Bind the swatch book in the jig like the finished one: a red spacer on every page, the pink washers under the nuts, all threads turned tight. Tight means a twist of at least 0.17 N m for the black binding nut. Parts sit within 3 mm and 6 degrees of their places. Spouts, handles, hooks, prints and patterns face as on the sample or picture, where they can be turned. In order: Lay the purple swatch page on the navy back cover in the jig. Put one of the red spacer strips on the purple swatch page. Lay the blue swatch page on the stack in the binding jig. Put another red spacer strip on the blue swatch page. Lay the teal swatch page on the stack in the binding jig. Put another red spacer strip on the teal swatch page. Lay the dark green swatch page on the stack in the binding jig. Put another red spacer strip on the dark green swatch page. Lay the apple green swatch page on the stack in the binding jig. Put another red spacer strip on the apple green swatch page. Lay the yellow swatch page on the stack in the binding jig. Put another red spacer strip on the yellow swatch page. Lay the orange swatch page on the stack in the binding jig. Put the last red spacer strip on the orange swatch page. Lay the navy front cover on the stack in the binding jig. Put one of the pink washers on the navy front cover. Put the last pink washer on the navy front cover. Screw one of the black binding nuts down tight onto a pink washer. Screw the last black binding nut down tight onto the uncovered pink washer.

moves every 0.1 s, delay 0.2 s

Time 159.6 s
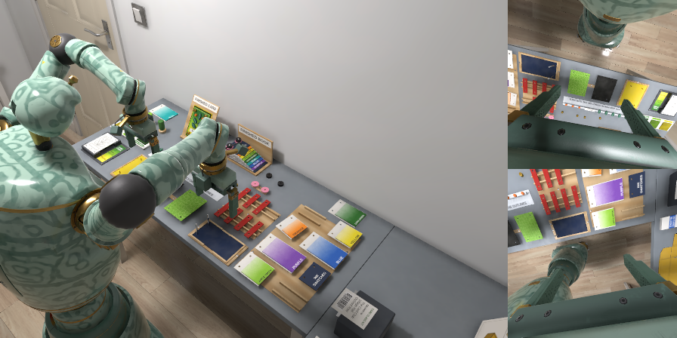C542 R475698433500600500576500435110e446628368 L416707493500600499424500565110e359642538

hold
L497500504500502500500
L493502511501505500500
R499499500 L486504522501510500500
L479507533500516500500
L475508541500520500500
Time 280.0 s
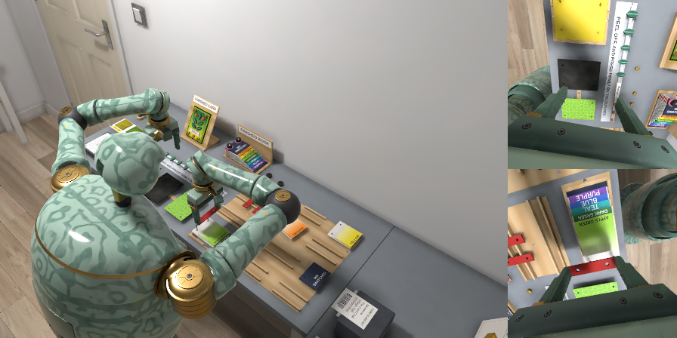C542 R460757474500600500434500425080e518700431 L422738530500600500577500564088e351700528

hold
hold
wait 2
R500499500501500500500
hold
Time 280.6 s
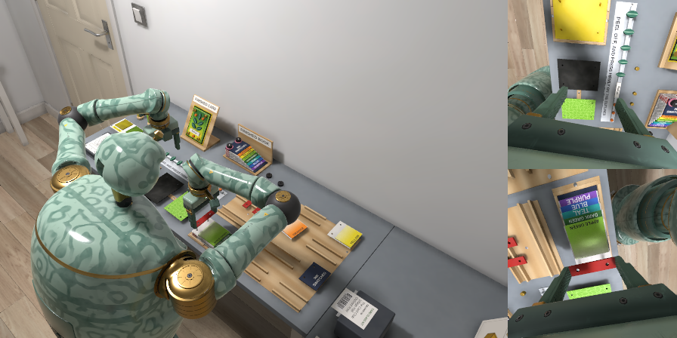C542 R459758472500600499434500425080e518701431 L422738530500600500577500564088e351700528

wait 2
R499500500
R497501501
R496502502
R496502502
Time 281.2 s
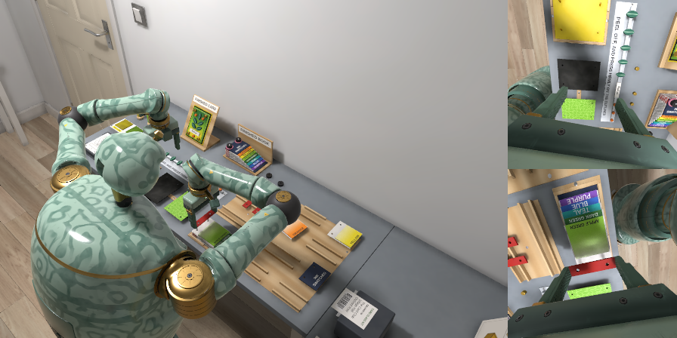C542 R459758473500600500434500425080e518701431 L422738530500600500577500564088e351700528

R496501502500499500500
R496502502
R497503501
R499504500
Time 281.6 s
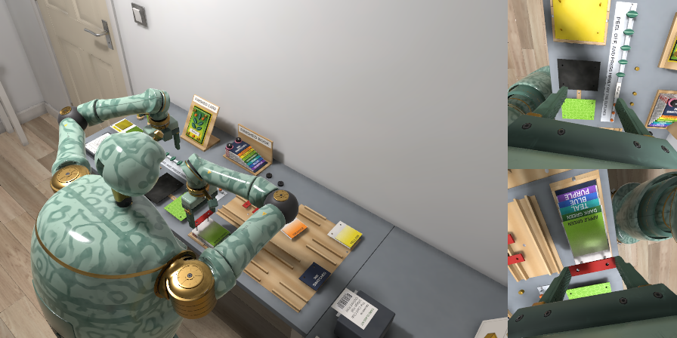C542 R457759474500600500435500424080e517701433 L422738530500600500577500564088e351700528

R500504500
R500505500
R500505500
R500504499
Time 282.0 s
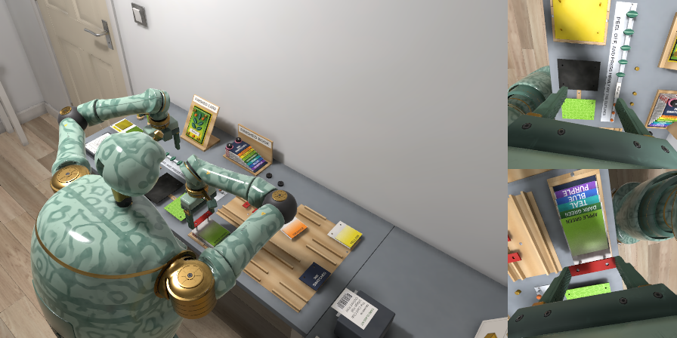C542 R457760474500600500435500424080e516703433 L422738530500600500577500564088e351700528

R500504499
R500505499
R500505500
R500504500
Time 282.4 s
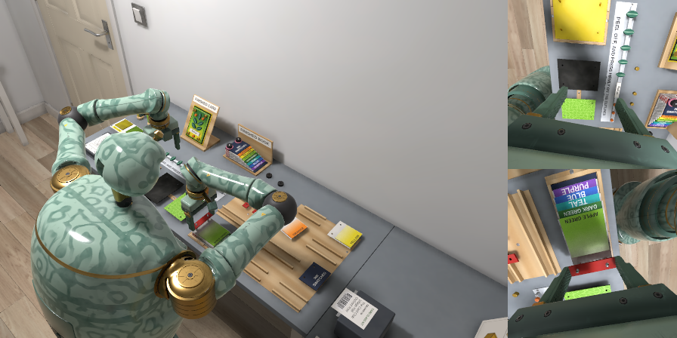C542 R457763474500600500435500424080e516704433 L422738530500600500577500564088e351700528

hold
R500499499
hold
hold
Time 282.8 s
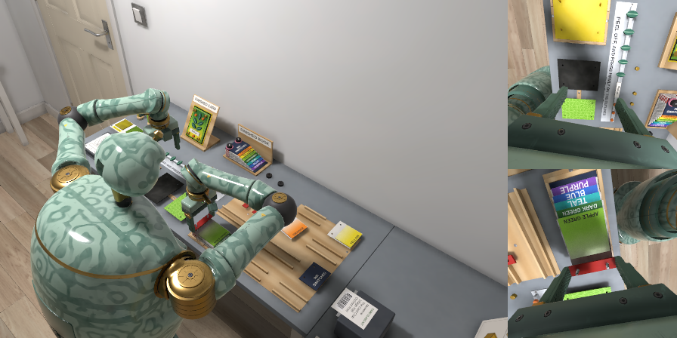C542 R457764474500600500435500424080e516704433 L422738530500600500577500564088e351700528

hold
hold
R500500500
hold
R499500500
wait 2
R500500499
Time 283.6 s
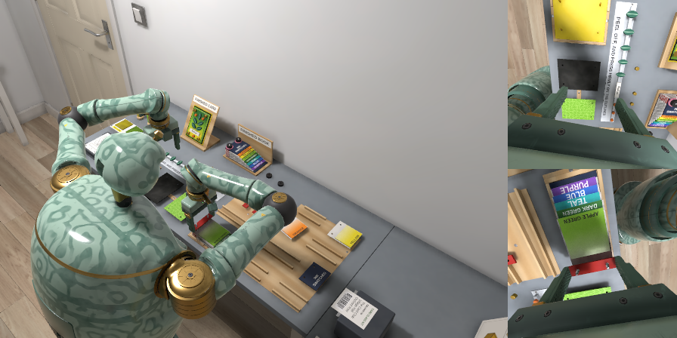C542 R457764474500600500435500424080e516704433 L422738530500600500577500564088e351700528

R501500499
R501500500
R500501500
hold
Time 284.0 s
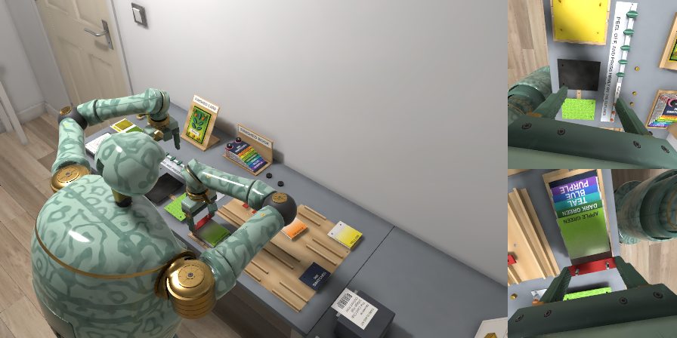C542 R457764474500600500435500424080e516704433 L422738530500600500577500564088e351700528

R499501499
hold
hold
hold
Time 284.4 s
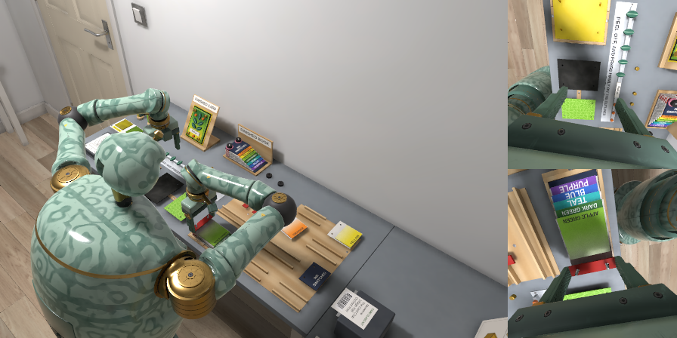C542 R457765474500600500435500424080e516705433 L422738530500600500577500564088e351700528

R500503500
R500506500
R500507499
R500506499500500500510
R500504499500500500508
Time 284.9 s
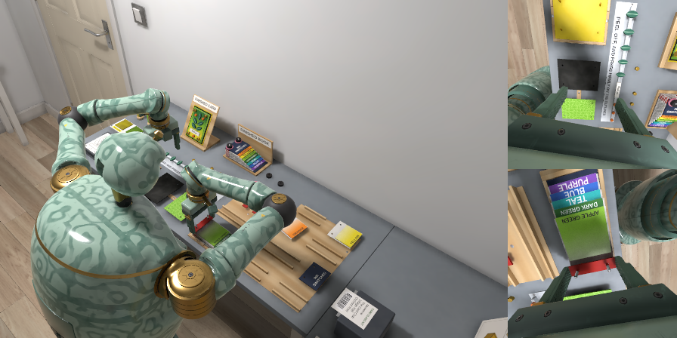C542 R457767474500600500435500424080e516706433 L422738530500600500577500564088e351700528

hold
hold
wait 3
R500491500
R502482500
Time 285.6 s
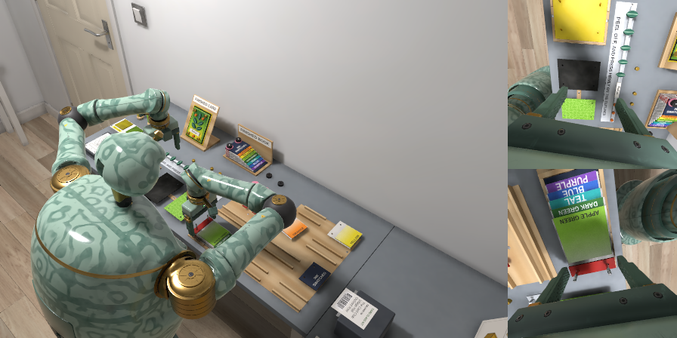C542 R457768474500600500435500424088e516707433 L422738530500600500577500564088e351700528

R511475500
R523473499
R538482499
R549495499
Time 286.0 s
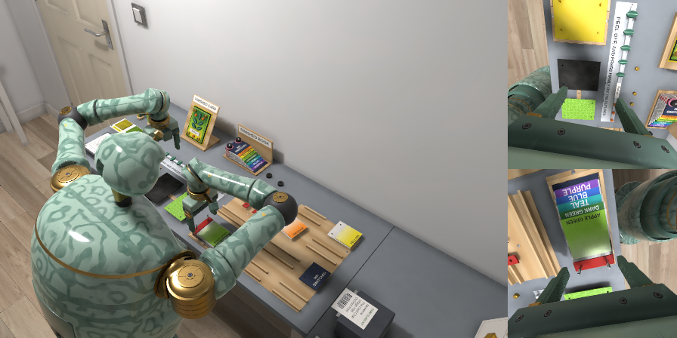C542 R460760474500600500435500424088e519700430 L422738530500600500577500564088e351700528

R554501499
R554501499
R554501499
R554501499
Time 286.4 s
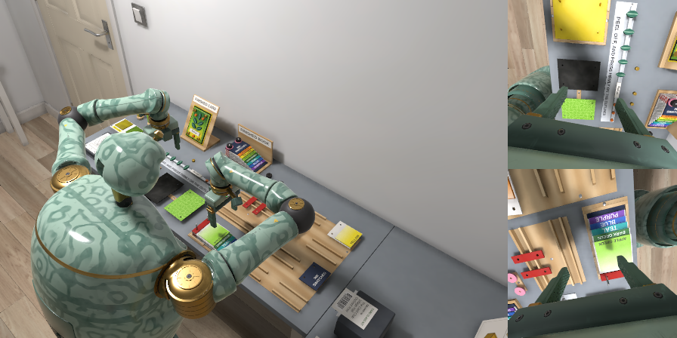C542 R481757474500600500435500424088e530698418 L422738530500600500577500564088e351700528

R555501500499501500500
R554501500
R554501499
R554501499
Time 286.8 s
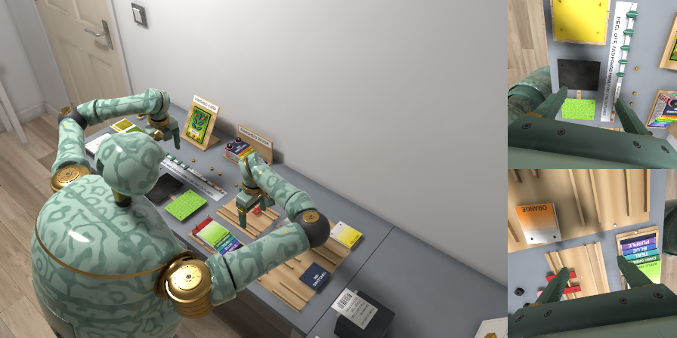C542 R508758474499600500434499425088e536697407 L422738530500600500577500564088e351700528

R554501500
R554501500
R554501500
R554501500
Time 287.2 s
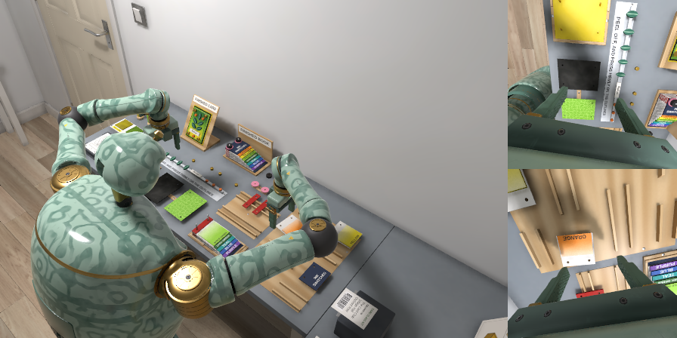C542 R529759474499600500434499425088e538696402 L422738530500600500577500564088e351700528

R554501500
R553501500
R552504500
R546508500
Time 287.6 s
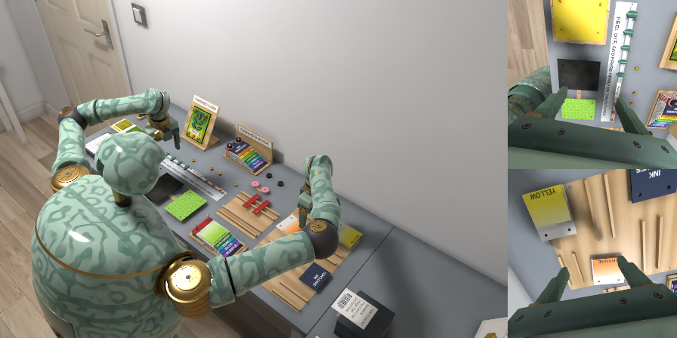C542 R553759474499600500434500425088e537697404 L422738530500600500577500564088e351700528

R530513500
R513516501
R502511501
hold
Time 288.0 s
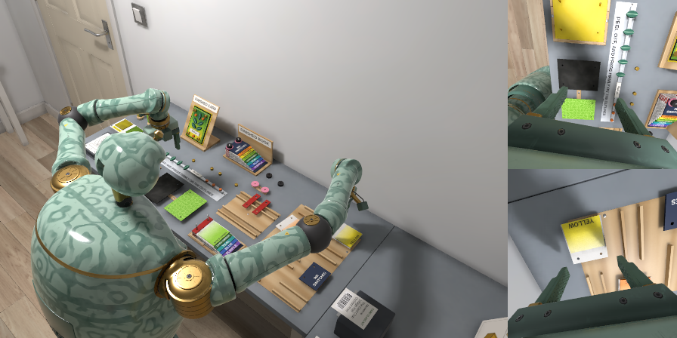C542 R570764474500600500434500425088e535702411 L422738530500600500577500564088e351700528

hold
hold
hold
R500504500
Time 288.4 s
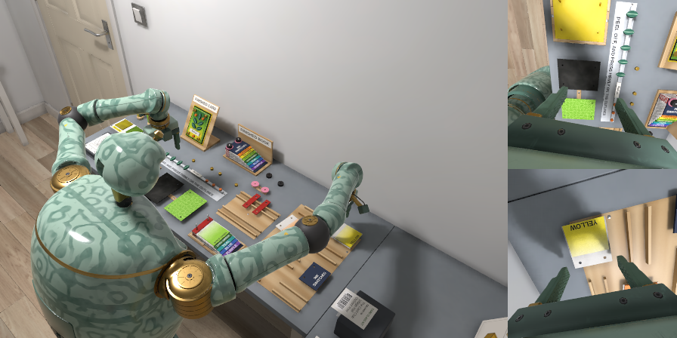C542 R570765474500600500434500425088e535702411 L422738530500600500577500564088e351700528

R500509500500501501500
R499512500
R499513500
R500511500
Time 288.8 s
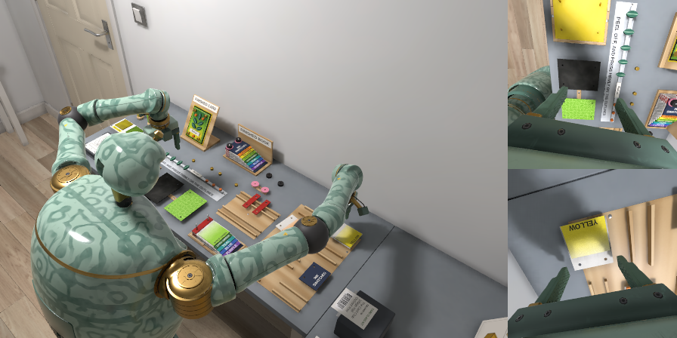C542 R570770474499600500433500425088e534704412 L422738530500600500577500564088e351700528

R500508499
R500503499
hold
hold
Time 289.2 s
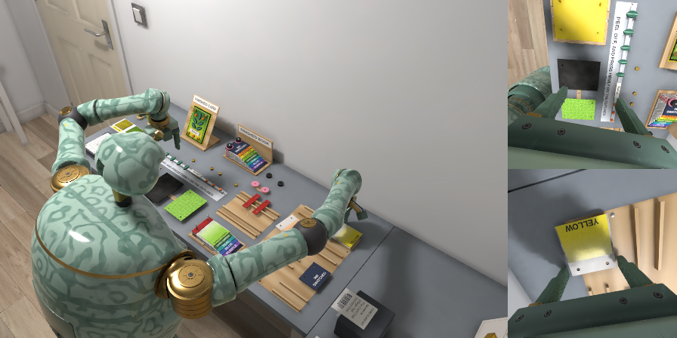C542 R570773474499600500433500425088e534706412 L422738530500600500577500564088e351700528

R500499500500500499488
hold
R500499500500500500500
hold
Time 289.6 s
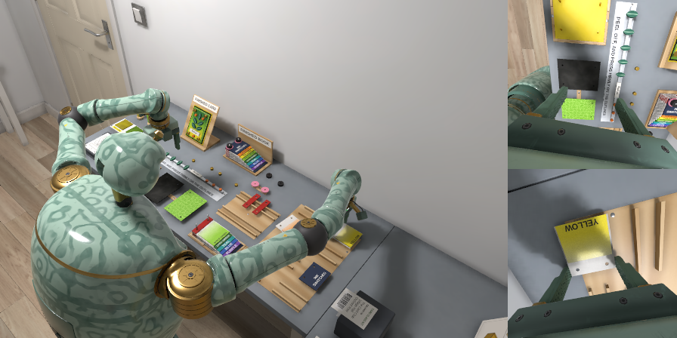C542 R570773474500600500433500425080e534706412 L422738530500600500577500564088e351700528

R499500499500500500495
hold
hold
hold
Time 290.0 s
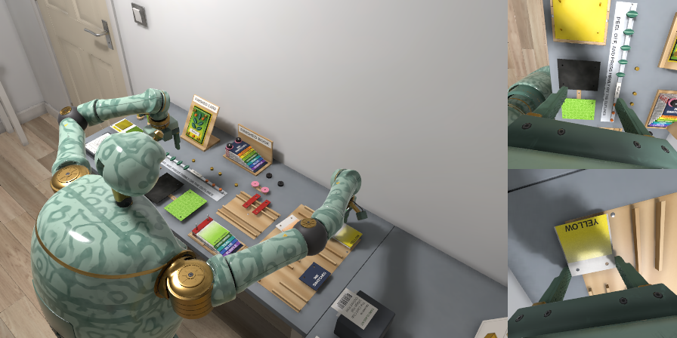C542 R570773474500600500433500425080e534706412 L422738530500600500577500564088e351700528

R500491500
R499481500
R495467499
R488460499
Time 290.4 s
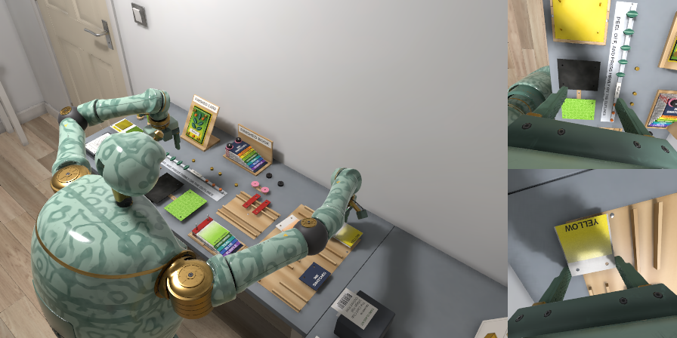C542 R569767474500600500434500425080e534704411 L422738530500600500577500564088e351700528

R472469499
R456485499e508491480
R448495498
R445499498
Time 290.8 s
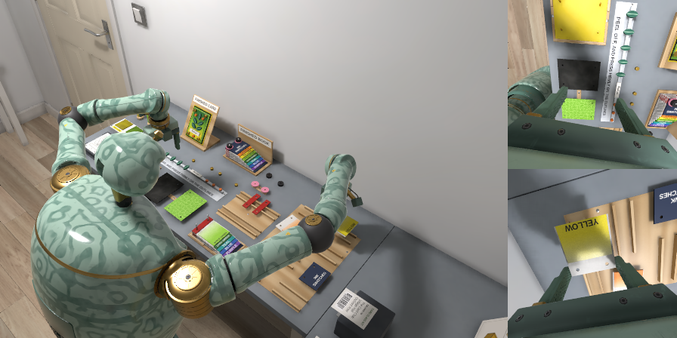C542 R558757474501600500434501425080e537696405 L422738530500600500577500564088e351700528

R445500499
R445501499
R445501499
R445500499
